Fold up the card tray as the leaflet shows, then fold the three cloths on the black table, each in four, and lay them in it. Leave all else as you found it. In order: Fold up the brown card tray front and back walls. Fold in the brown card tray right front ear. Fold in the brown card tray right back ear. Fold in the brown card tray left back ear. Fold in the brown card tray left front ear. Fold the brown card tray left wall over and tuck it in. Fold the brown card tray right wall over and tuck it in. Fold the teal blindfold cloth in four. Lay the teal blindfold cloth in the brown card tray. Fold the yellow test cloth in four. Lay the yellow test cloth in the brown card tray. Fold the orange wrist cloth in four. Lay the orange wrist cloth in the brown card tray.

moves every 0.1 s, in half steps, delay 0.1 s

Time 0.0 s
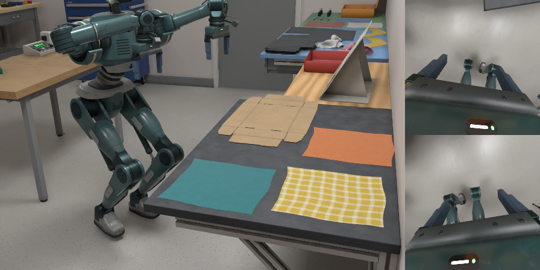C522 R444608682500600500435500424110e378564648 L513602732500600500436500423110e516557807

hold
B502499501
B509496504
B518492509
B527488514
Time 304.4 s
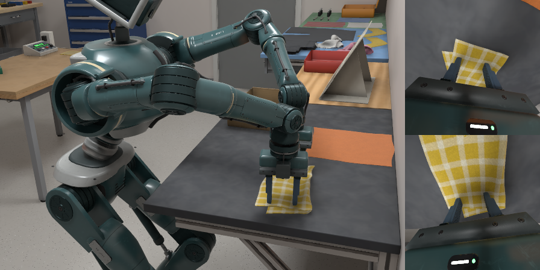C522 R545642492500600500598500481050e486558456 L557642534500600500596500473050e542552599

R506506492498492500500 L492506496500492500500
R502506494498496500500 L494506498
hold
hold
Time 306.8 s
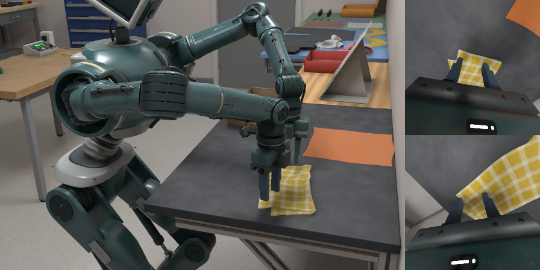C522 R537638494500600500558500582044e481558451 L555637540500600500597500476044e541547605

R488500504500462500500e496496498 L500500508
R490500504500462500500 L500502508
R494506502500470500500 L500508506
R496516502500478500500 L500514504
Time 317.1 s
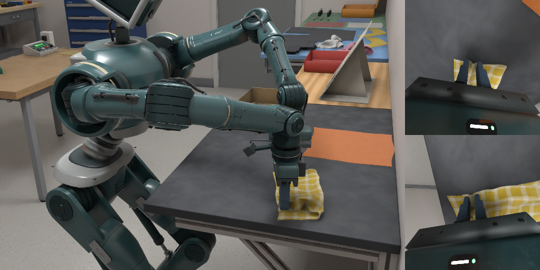C522 R545642487500600500508500600015e483564451 L555642533500600500599500489020e541551598

R498506488 L490504502
R498506488500500500508 L490504502500500500508
R498506488 L490504502
R498506490500500502507 L492504500502500500504
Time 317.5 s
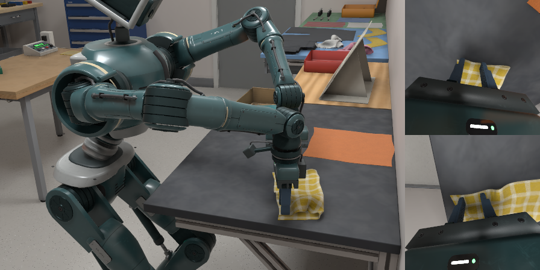C522 R545642485501600500508500600035e482564450 L553642534501600499599499489036e541550598

R498506488 L492504500
R498506490 L492504500
R498506492 L494504502500500502500
hold
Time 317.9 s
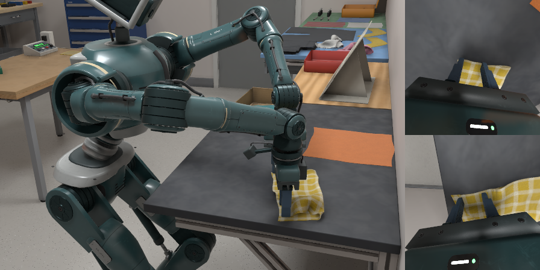C522 R545642483500600500508500600042e482565450 L552642534501600500599499489040e541549598

L498504500
hold
R498504496
R498488498
R500472498500504500495
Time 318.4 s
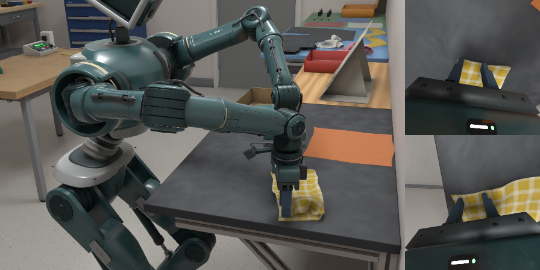C522 R545642483500600500508500600042e482565450 L552642534500600500599500489040e541550598

R502456498500522500500
R504454496500546500492
R506466496500564500500
R506486494500574500496
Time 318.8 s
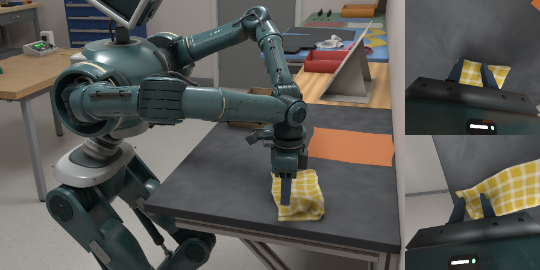C522 R545634482500600500530500595034e480561450 L552642534500600500599500489040e541549598

R506498494500578500500
R506498494500578500496e504486508
R506498494500578502500
R506496494498578500496
